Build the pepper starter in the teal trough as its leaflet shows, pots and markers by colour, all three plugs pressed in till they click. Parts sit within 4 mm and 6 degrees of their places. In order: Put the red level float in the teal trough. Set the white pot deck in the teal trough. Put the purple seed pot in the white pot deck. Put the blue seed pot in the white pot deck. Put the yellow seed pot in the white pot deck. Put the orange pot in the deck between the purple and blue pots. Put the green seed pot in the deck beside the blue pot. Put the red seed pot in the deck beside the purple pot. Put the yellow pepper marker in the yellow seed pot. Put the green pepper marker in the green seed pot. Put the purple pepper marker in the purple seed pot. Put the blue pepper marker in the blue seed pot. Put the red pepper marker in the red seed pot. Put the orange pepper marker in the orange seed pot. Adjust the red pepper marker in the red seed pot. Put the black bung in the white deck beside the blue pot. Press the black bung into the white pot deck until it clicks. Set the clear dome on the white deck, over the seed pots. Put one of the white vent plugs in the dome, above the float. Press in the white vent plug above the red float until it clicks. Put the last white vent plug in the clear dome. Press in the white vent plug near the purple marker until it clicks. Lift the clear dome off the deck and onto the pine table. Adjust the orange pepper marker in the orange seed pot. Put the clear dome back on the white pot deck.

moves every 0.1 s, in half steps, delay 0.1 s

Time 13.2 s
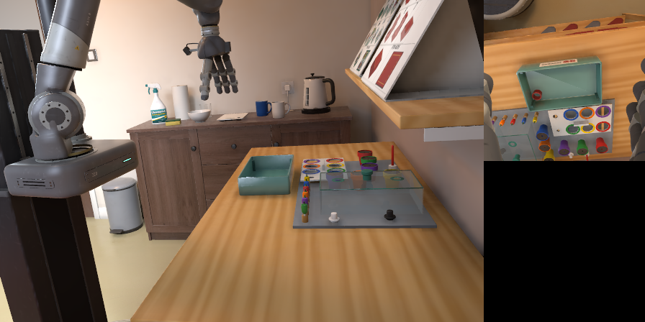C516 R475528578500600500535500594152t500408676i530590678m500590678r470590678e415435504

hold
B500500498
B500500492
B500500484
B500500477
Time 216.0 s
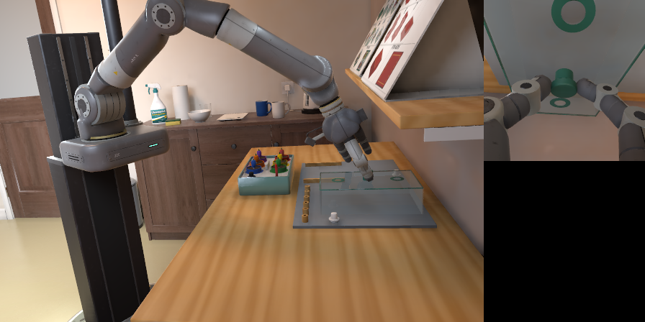C516 R574582495542591494515500599025t500474676i530623659m500522678r470621661e459471503

Rt500519493i500492506m500472488r500492506
Ri500492506r500492506
Rt500518493i500493505r500492505
Ri500493505r500492505
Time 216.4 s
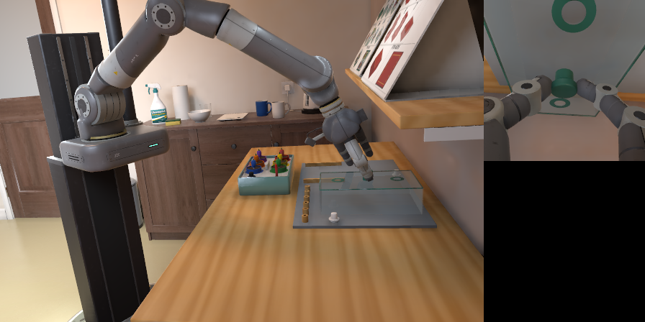C516 R574582494542591494515500599023t500475675i530613667m500522677r470612667e459471503

Ri500495503r500492505
Rr500492504
R500496500
Ri500497501
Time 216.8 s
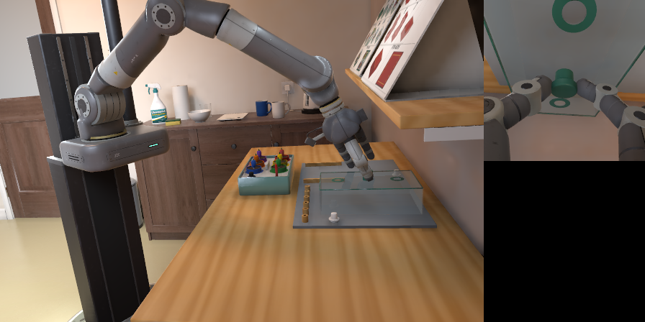C516 R574582494542591494515500599023t500475675i530606671m500522677r470602673e459471503

Ri500496502r500496502
Ri500495502r500496502
Ri500495503
R499496502
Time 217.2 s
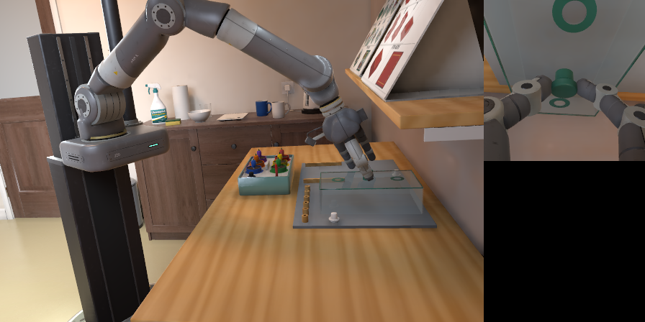C516 R574582494542591494515500599023t500475675i530600674m500522677r470596676e459471503

R499484502i500495502
R496470505i500498501
R491464508500510500500
R485462516500524500500i500498500
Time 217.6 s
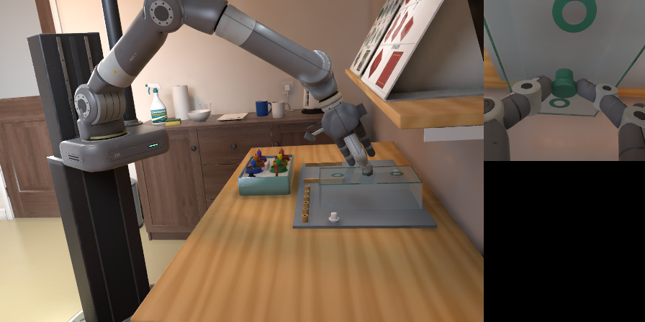C516 R574578495542591493516500599023t500475675i530597676m500522677r470595676e458469503

R482466524500532500500i500499500
R479470527499536502500i500498500
R478476526499538502500
R481480525500536500500
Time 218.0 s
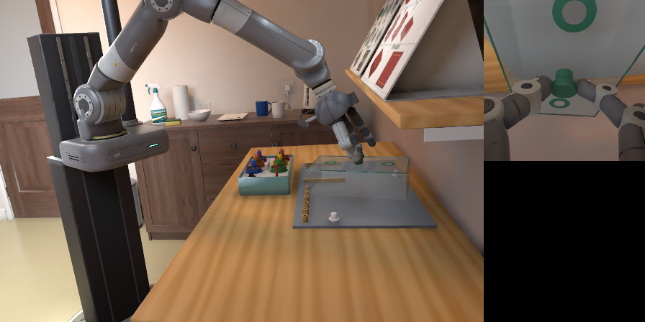C516 R569571500539591483540500592023t500475675i530595676m500522677r470595676e456461514

R481484525500536500500
R482484524499538502500
R481486525499538502500
R481486525500536500500
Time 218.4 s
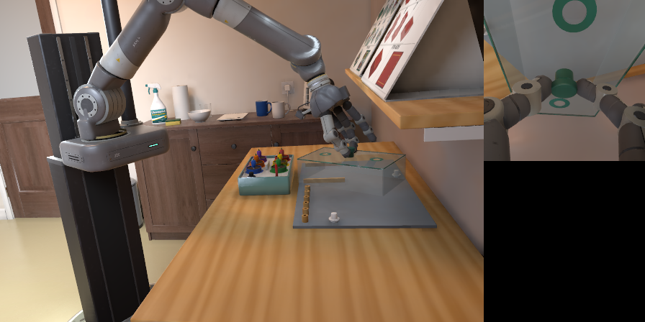C516 R565567505532591473565500576023t500475675i530594676m500522677r470595676e456457526

R480488523500536500500
R482488524499538502500
R483490525499538502500
R482490524500536500500e509506524
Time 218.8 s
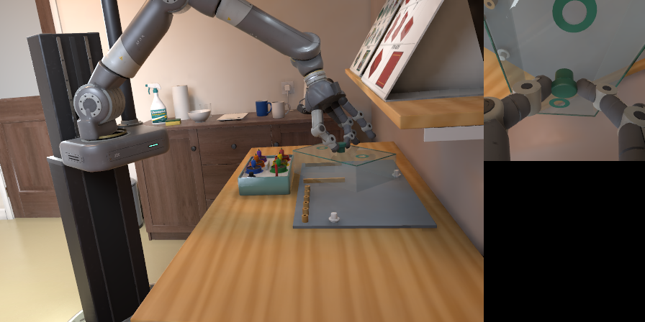C516 R561565510523591465584500555023t500475675i530594676m500522677r470595676e457456535

R480490523500536500500
R480488523500536500500
R482488527499538502500
R479490527499538502500
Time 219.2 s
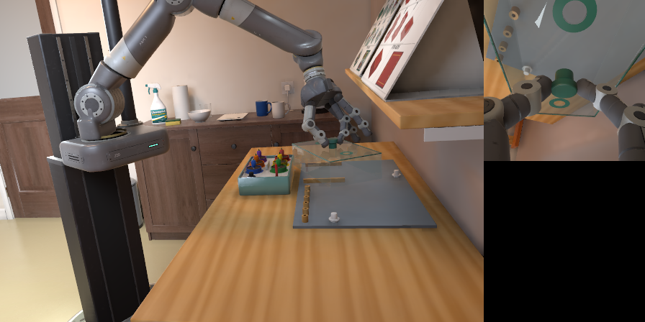C516 R556563516513591460596499529023t500475675i530594676m500522677r470595676e458457541

R479488527500536500500
R477486530500536500500
R473486532500536500500
R469486537502534501500
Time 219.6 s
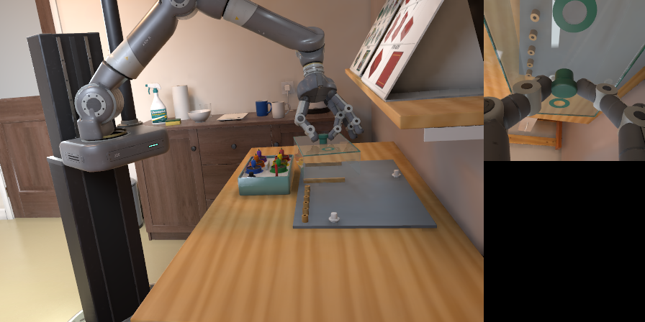C516 R551560522501591458600499500023t500475675i530594676m500522677r470595676e460459547

R454476553500522503500
R439470569499508502500
R429466579
R429468579
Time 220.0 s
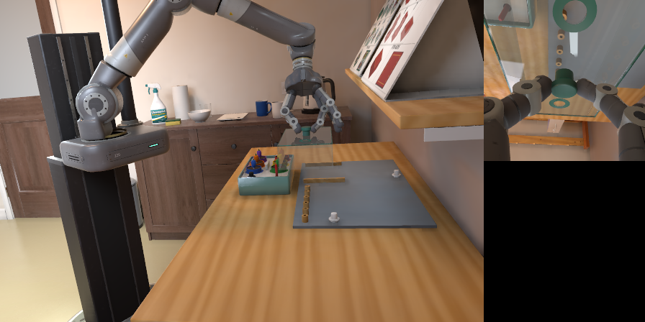C516 R540555535495591458599499487023t500475675i530594676m500522677r470595676e455455552

R430472578
R429478579
R431486580
R432500579
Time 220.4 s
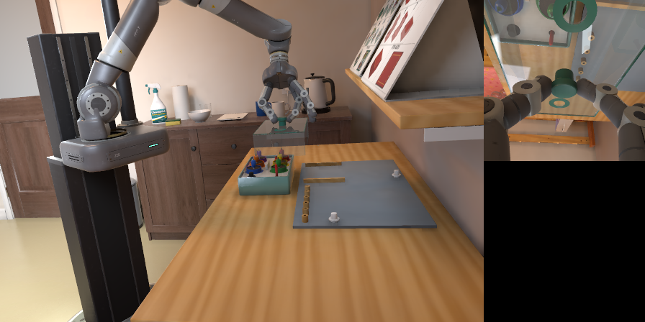C516 R522550555495591458599499487023t500475675i530594676m500522677r470595676e440445558

R443526565
R459546547
R479556524
R494552508
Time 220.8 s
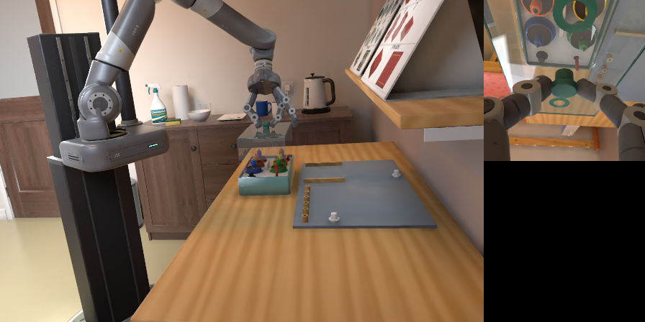C516 R513557565495590458599500487023t500475675i530594676m500522677r470595676e438444561

R500542500
R501532498
R500516500
hold
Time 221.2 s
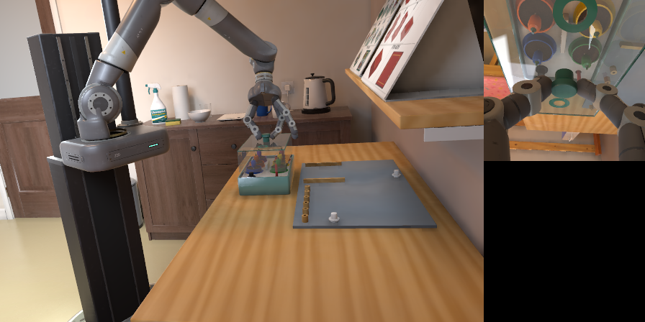C516 R513566566494590458599500487023t500475675i530594676m500522677r470595676e442447563

hold
R498502499501498498500
R498506499
R498506499498498499500
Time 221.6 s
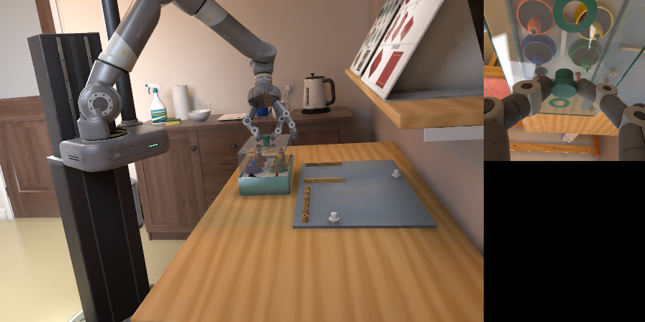C516 R513567565495591458599500488023t500475675i530594676m500522677r470595676e442447563

R498508499
R497508500
R500508500
R500510500
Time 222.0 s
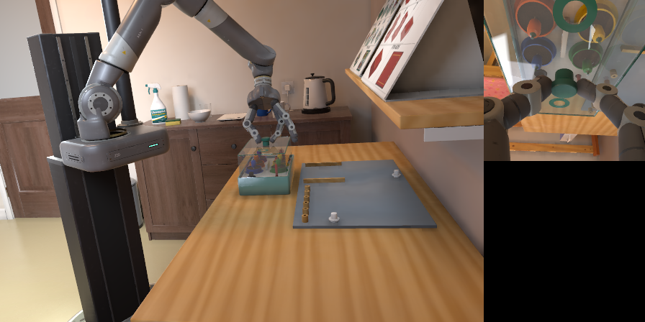C516 R513569565496590457599499488023t500475675i530594676m500522677r470595676e443447563

R500510500
R500506500
hold
hold
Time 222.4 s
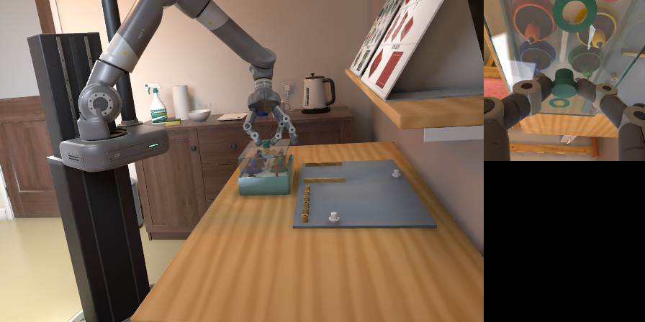C516 R513571565496590457599499488023t500475675i530594676m500522677r470595676e444448564

hold
Rt500509497m500485495
Rt500501500m500499500
Rt500498500m500501500
Rt500497500m500502500
Rt500496499m500503499
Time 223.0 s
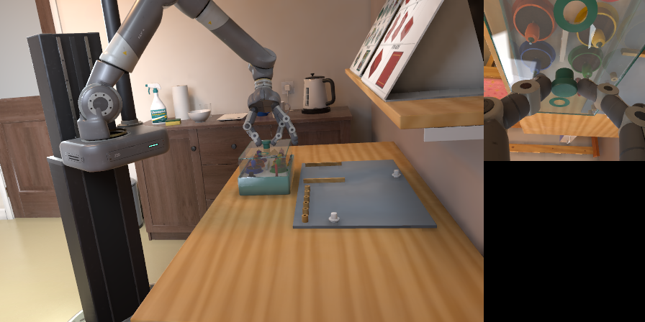C516 R513571565496590457599499488028t500473676i530594676m500525678r470595676e444448564

R498500499t500495500i500509496m500505500r500508496
Ri500516491r500517491
Ri500517491r500520488
Ri500516490r500519487
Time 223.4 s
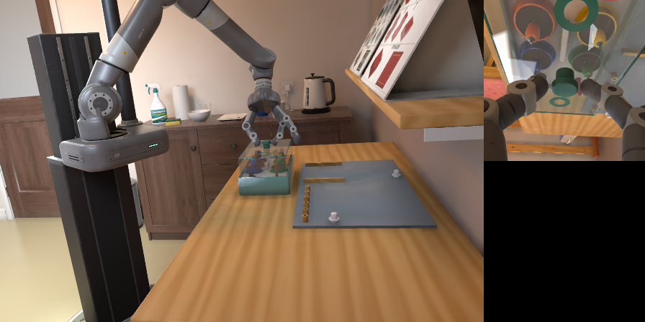C516 R513571565496590457599499488036t500469675i530605671m500529678r470606671e444448564

Ri500513491
Ri500511491r500509492
Ri500508494r500505495
Ri500505496r500504497
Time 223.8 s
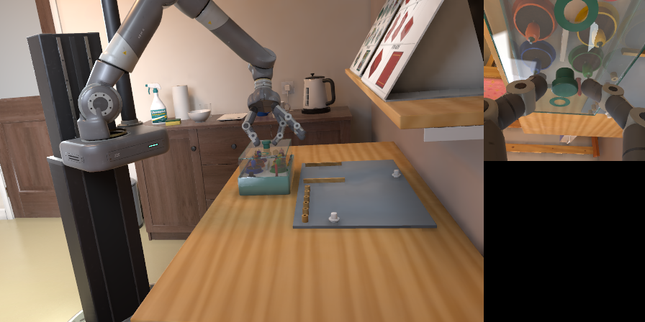C516 R513571565496590457599499488037t500469675i530621660m500529678r470621660e444448564

hold
hold
hold
hold
R500488500
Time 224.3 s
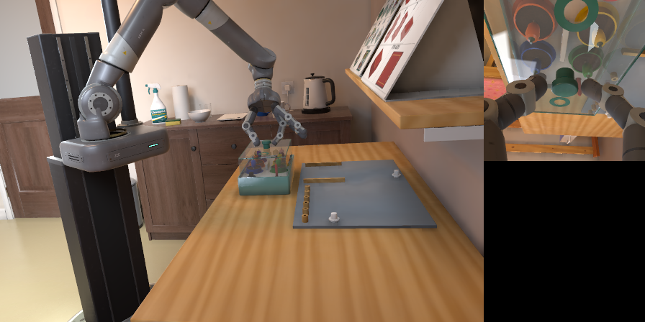C516 R513571565496590457599499488037t500469675i530625657m500529678r470625657e444448564

R501474498t500503500m500496500
R501464496t500504500m500495500
R504462485m500495500
R513476457504496501500t500504500
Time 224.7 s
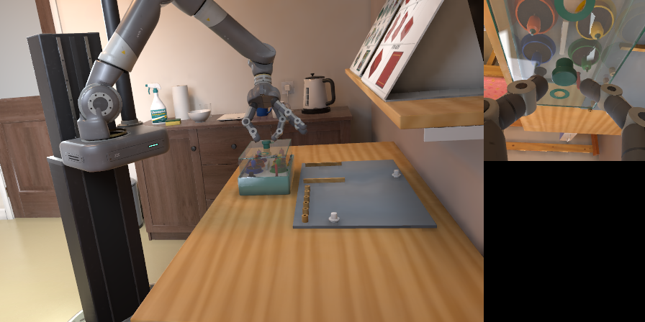C516 R513566565496590457599499488033t500470675i530625657m500527678r470625657e442446563

R525492428508494499500t500504499i500499501m500493498r500499501
R532510409508492499500t500502501i500500499m500499500r500500499
R535520401511490499500t500504499i500499501m500491498r500499501
R535524398514490498500t500500501i500501499m500502501r500501499
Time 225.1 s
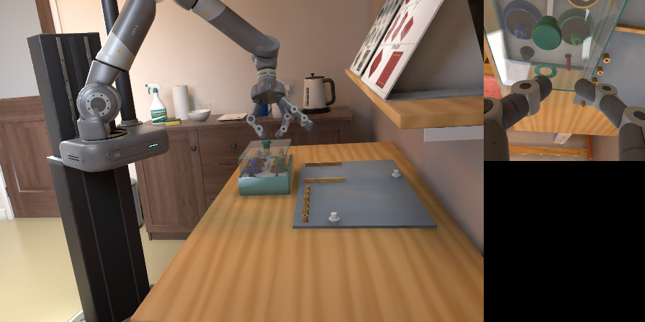C516 R519564548498593463600499494024t500474675i530624658m500521677r470623658e442444553

R535522398514490498500r500504497
R535522398514488498500r500502498
R535524398516488499500
R535524398516488499500
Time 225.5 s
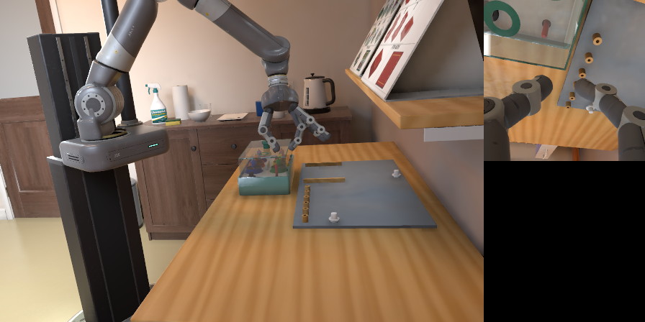C516 R526569529501596472600499501024t500474676i530623659m500522678r470624657e445446544

R535524401516488499500i500503497
R535522401516488499500
R535524398516488499500
R535524398514488501500
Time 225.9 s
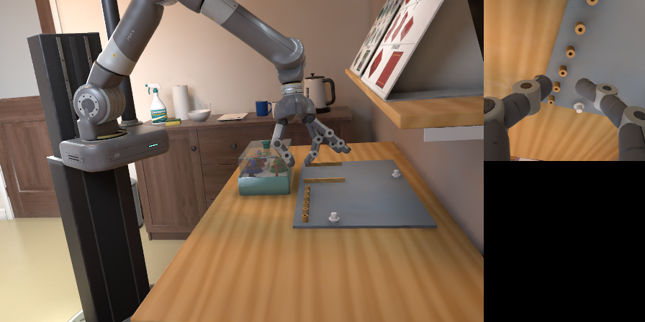C516 R535575504502599485599499511025t500474676i530623659m500523678r470624657e452454524

R537524400513488500500
R535530401513490500500
R533536404513490500500
R529542419510492500500
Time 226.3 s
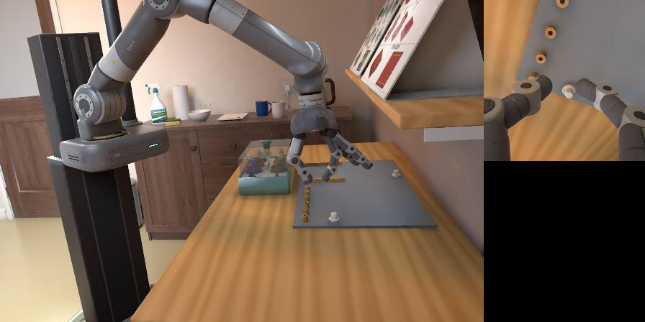C516 R542581485502600495598499519025t500474676i530622659m500523678r470624657e457463512

R522546439506494499500
R514542465503496500500
R507532485
R501516496
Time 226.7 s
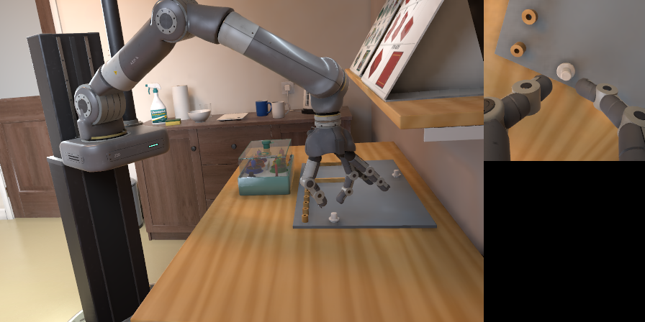C516 R547590471501600501597499524025t500474676i530622659m500523678r470624657e463477501

hold
R500498500
hold
hold
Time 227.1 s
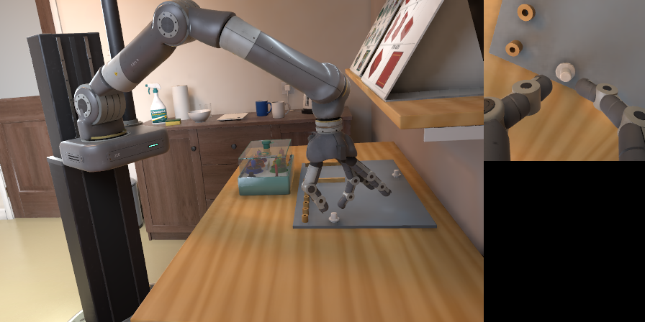C516 R547592470502600501597498524025t500474676i530622659m500523678r470624657e463479501

hold
R500512503
R500524503t500501500i500502498m500499500
R500530503t500503499i500500499m500497499r500497502
R500524500t500501500i500502498m500499500r500500499
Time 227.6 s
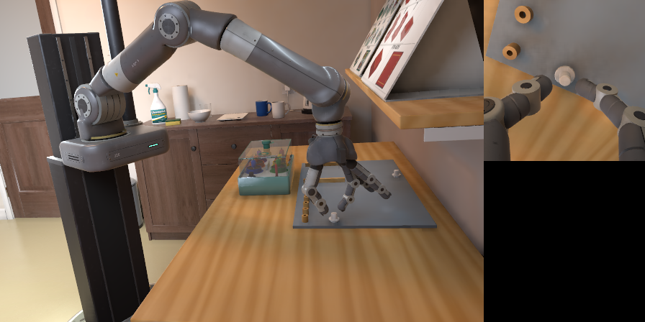C516 R547595471502600501597498524025t500474676i530622659m500523678r470624657e464480500

R500514500t500502499i500502498m500497499r500498501
Rt500501500i500505496m500500501r500503498
R500500500r500501500
Rt500503500m500497500r500501499
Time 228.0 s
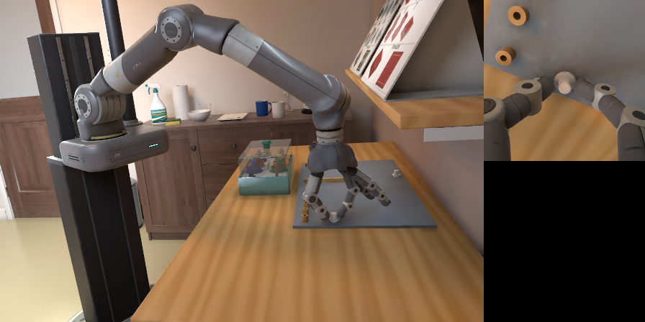C516 R547599471502600500597498524021t500476675i530620661m500520678r470623658e465482500

Rt500504500i500503497m500494500
Rt500504500
Rt500504500m500495500
Rt500504500
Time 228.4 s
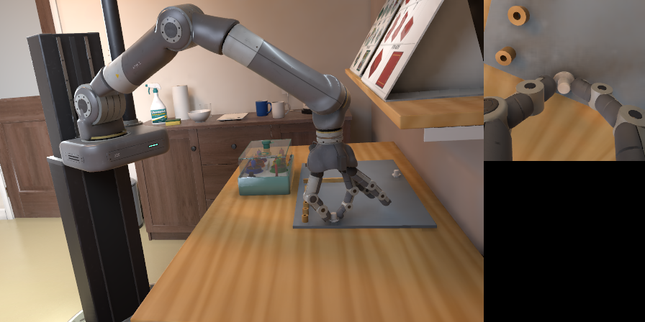C516 R547599471502600500597498524014t500479676i530622660m500517678r470624657e465482500

Rt500501500m500498499
Ri500502498m500496498r500498502
Ri500501499r500497503
Rt500502499i500500499m500495499r500496503
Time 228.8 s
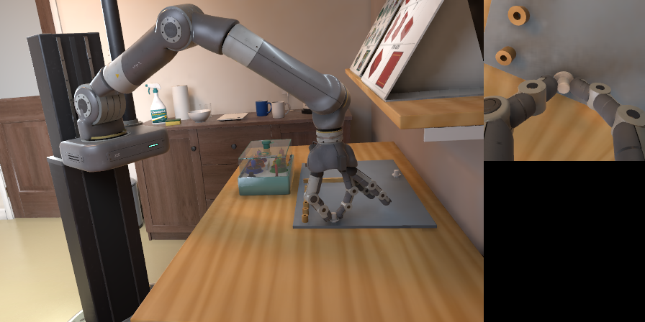C516 R547598471502600500597498524012t500480676i530621661m500516678r470624657e465482500

Ri500500499m500496499r500495504
Ri500501499r500495504
R500498500
R498488503r500497503
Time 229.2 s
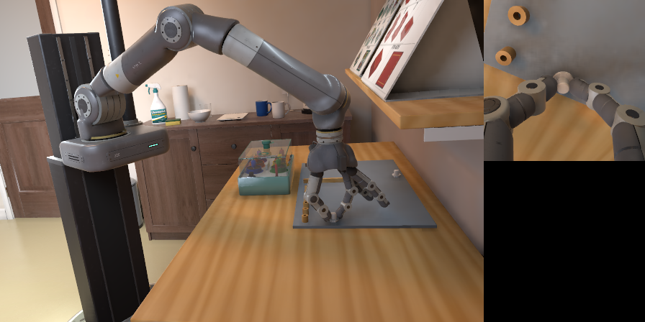C516 R547598471502600500597498524011t500480676i530616665m500515678r470618662e465481500

R493476512
R483466535500496500500
R472462557500494500500
R463460575500492500500
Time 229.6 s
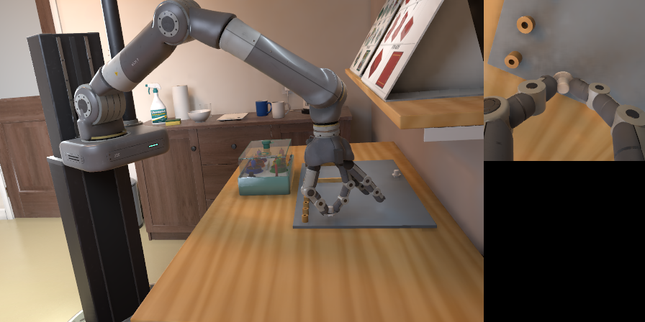C516 R546594474502600501597498525011t500480676i530616664m500515678r470616664e463476502

R458458584500490500500
R456458587502488501500
R455458589502486501500
R455456589500486503500
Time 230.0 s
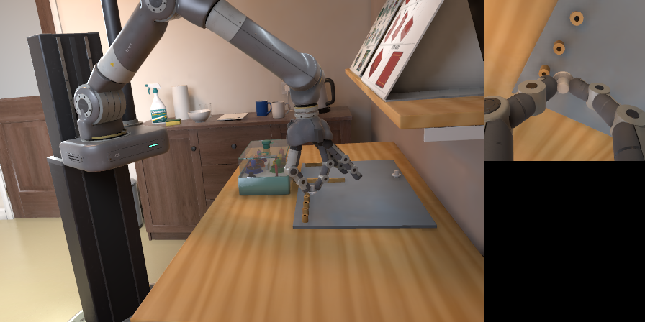C516 R537585492503600501595497532011t500480676i530616664m500515678r470616664e455461510

R456456590500486503500
R457458588502486501500
R456458587502486501500
R455456589500486503500
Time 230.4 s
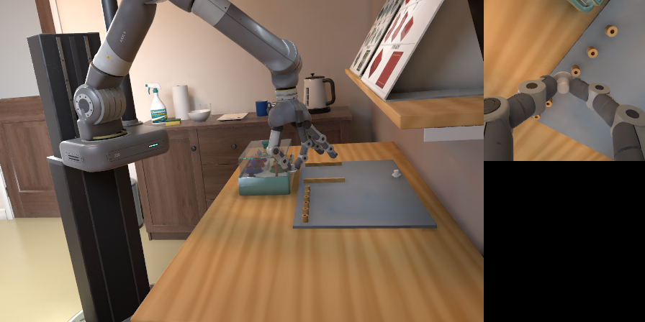C516 R527575512503600501591497542011t500480676i530616664m500515678r470616664e445449520

R456458590500488503500
R456462590502488501500
R457468588502490501500
R461486581502492501500
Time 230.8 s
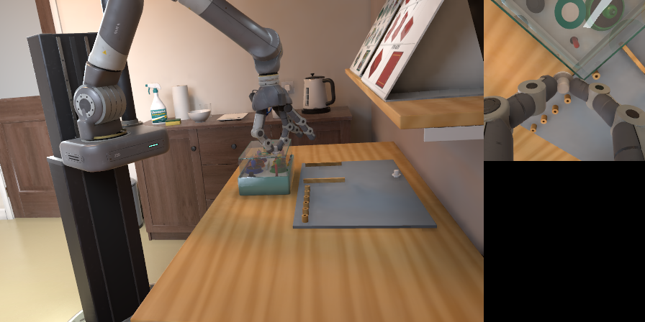C516 R517566532502600501586498551011t500480676i530616664m500515678r470616664e434441528

R467506566500494503500
R481522538499496502500
R493526515
R498518503
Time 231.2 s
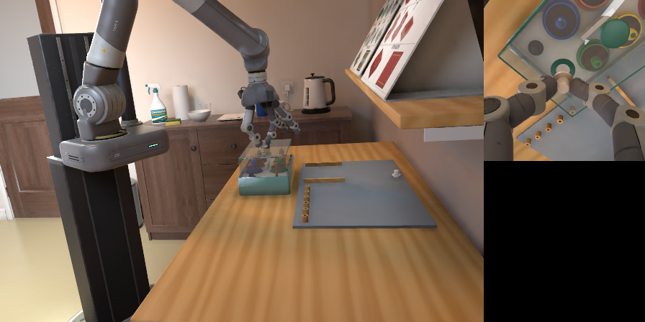C516 R510566546502600500583498555011t500480676i530616664m500515678r470616664e430438534

hold
R501500498
hold
hold
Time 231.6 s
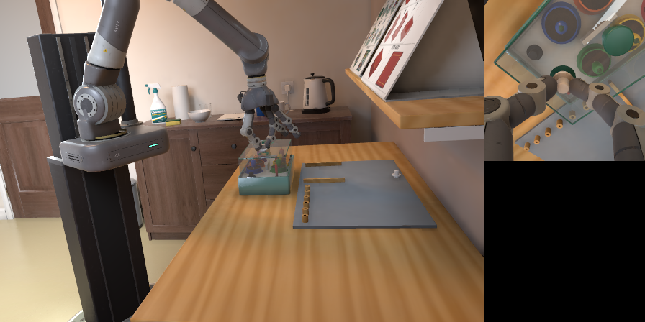C516 R510569546502600500583498555011t500480676i530616664m500515678r470616664e432439533

hold
R498502499501500498500
R498504499
R498506499500500497500
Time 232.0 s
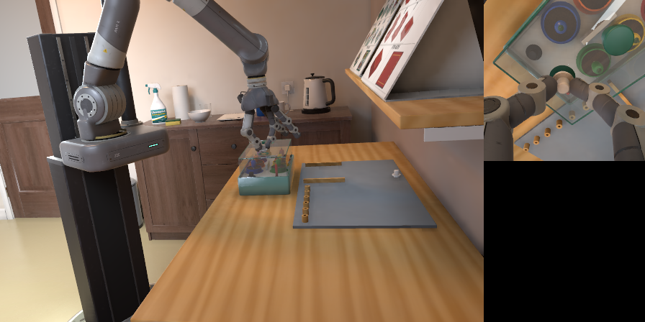C516 R510569546502600501583498555011t500480676i530616664m500515678r470616664e432439533

R498508499
R500506500
R500504500
hold
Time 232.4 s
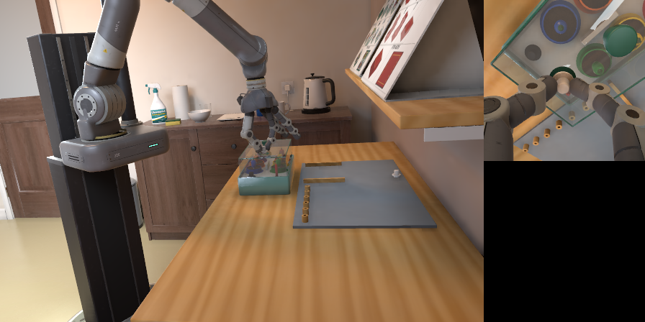C516 R510570546503600501583497555011t500481676i530616664m500515678r470616664e432439533

Ri500503498m500498499
Rt500501500i500501499m500499500
Rt500499500i500499500m500501500
Rt500497500i500499501m500502500
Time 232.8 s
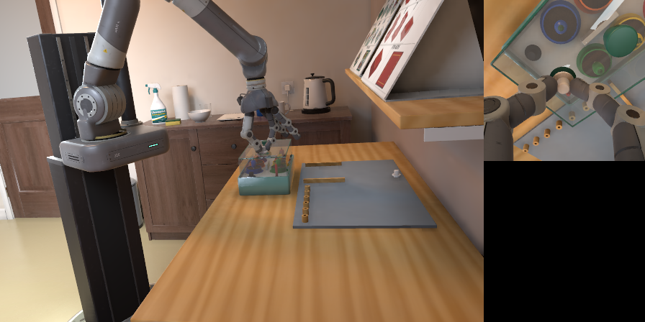C516 R510571546503600501583497555011t500481676i530617664m500515678r470616664e432439533

Rt500496500i500498502m500503500
Rt500495500i500497503m500504500
Ri500499500
Rt500498500i500502499m500503500r500501500
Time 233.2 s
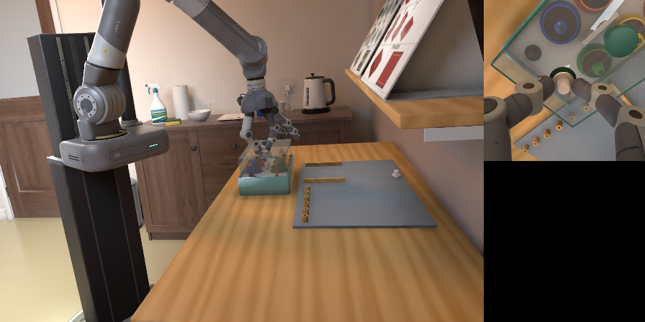C516 R510571546503600501583497555020t500476676i530613667m500519678r470616664e432439533

Rt500501500i500507494m500503500r500505496
R498494499502500497500t500501500i500506495m500502500r500506495
R498488496505500496500i500508493
R497490498i500506495
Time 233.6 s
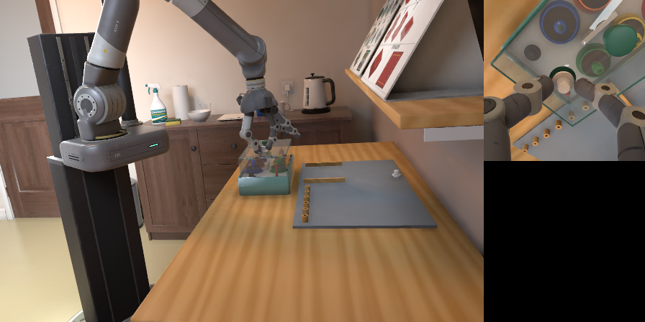C516 R509570546504600502583495555022t500476676i530618662m500522678r470618663e431439533

Ri500505495r500505496
Rr500505496
hold
Ri500502499
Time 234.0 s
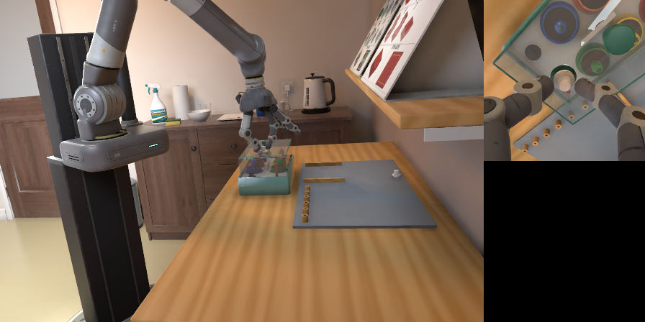C516 R509569546505600503583495555022t500476676i530623657m500522678r470623658e430438533

Rr500502498
R499498502t500504500m500495500r500502498
Ri500499501m500494500
Rt500504500
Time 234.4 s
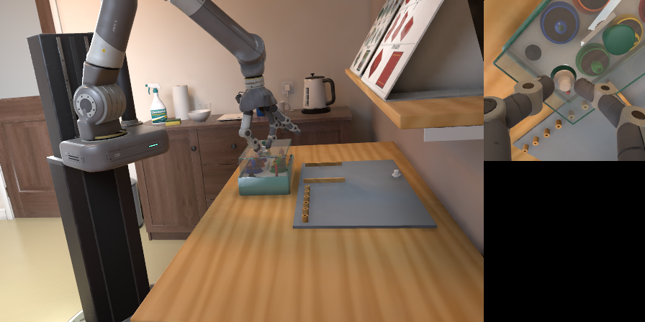C516 R509569546505600503583494555017t500478676i530625656m500518678r470622659e430438533

Rt500504500m500495499
Rt500504500
R500500500t500504500m500497500
Rt500510496i500498502m500482493r500501499
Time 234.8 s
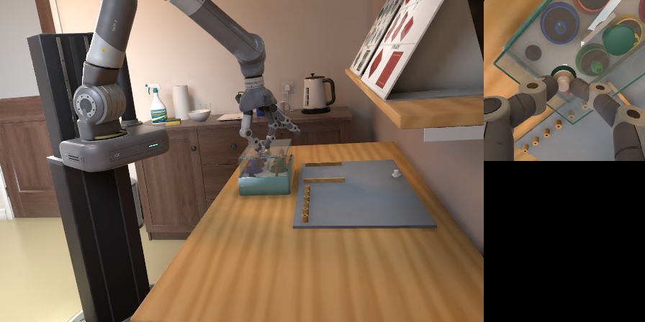C516 R509569546505600503583495555011t500481676i530625657m500516678r470622659e430438533

Rt500520490i500494505m500466482r500497502
Rt500524487i500491508m500462477r500493506
Rt500521490i500492507m500468482r500492506
Rt500520491i500492506m500469483r500494505
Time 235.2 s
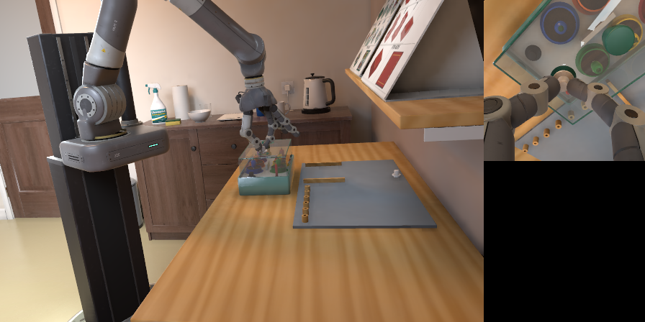C516 R509569546505600503583495555006t500483675i530618663m500513677r470615665e430438533

Rt500519491i500492506m500470484r500495504
Rt500519492i500494504m500470485r500494504
Rt500518492i500498501m500471485r500496502
R503500500496500505500m500472486
